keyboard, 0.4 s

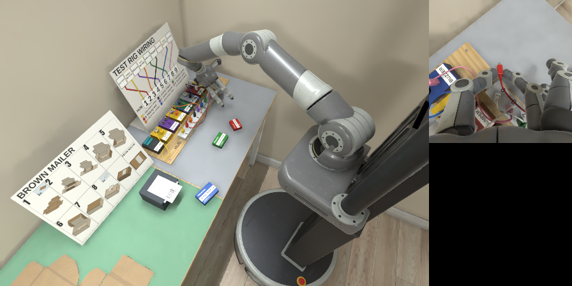R 30 919 1016, 54 82 19, 32 0 -95, 7, tips 0 -17 176, 30 100 173, 0 14 178, -30 105 172. Base. Camera 1777, 0 82 58, 100 0 0

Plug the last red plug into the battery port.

> d1 r8 w1 k1 j2 x7
